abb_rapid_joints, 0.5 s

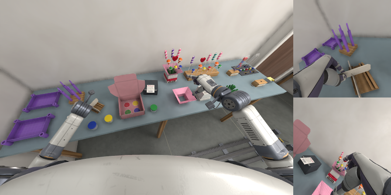R joints -6 49 3 126 52 -35 1, 521 -260 246, 55 26 -80, 72 35 61, 72, tips 15 -12 123, 16 105 124, 6 44 74, -10 40 66, -21 39 60. L joints -6 38 -8 116 -7 -89 95, 461 418 66, 28 1 -96, -30 -95 -10, 0, tips 15 -41 124, 17 -54 125, 6 -45 63, -10 -42 56, -22 -42 51. Torso joints 766. Base. Head 0 54. Camera 123 0 668, 59 0 -81, 0 -100 0
T_ROB_R: MoveAbsJ [-6.4,49.3,2.9,126.3,52.0,-34.6,1.2], vmax, fine, tool0;
T_ROB_R: g_MoveTo 72.0;
T_ROB_R: Set_thumb [15.1,-12.3,123.0];
T_ROB_R: Set_index [15.6,105.5,123.8];
T_ROB_R: Set_middle [6.1,43.8,74.1];
T_ROB_R: Set_ring [-10.1,40.1,66.2];
T_ROB_R: Set_little [-21.5,38.6,60.1];
T_ROB_L: MoveAbsJ [-5.6,37.8,-8.1,116.4,-6.6,-88.7,95.1], vmax, fine, tool0;
T_ROB_L: g_MoveTo 0.0;
T_ROB_L: Set_thumb [15.1,-41.1,124.2];
T_ROB_L: Set_index [16.8,-54.2,125.1];
T_ROB_L: Set_middle [6.3,-45.0,62.9];
T_ROB_L: Set_ring [-10.0,-42.4,55.8];
T_ROB_L: Set_little [-22.0,-42.2,50.7];
Set_torso [766.5];
Set_base [0.0,0.0,0.0];
Set_head [0.1,54.1];

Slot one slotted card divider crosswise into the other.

T_ROB_R: g_MoveTo 71.6;
T_ROB_R: Set_thumb [14.9,-12.0,123.1];
T_ROB_R: Set_index [15.8,105.6,124.2];
T_ROB_R: Set_middle [6.6,43.2,74.6];
T_ROB_R: Set_ring [-10.7,39.8,66.6];
T_ROB_R: Set_little [-21.2,38.5,60.0];
T_ROB_L: MoveAbsJ [-6.1,37.0,-8.7,114.6,-7.8,-86.7,95.8], vmax, fine, tool0;
T_ROB_L: Set_thumb [16.6,-50.1,121.1];
T_ROB_L: Set_index [18.0,-44.8,121.5];
T_ROB_L: Set_middle [6.3,-44.9,62.7];
T_ROB_L: Set_ring [-10.6,-42.0,56.4];
T_ROB_L: Set_little [-21.6,-42.2,50.5];
Set_head [0.2,54.0];
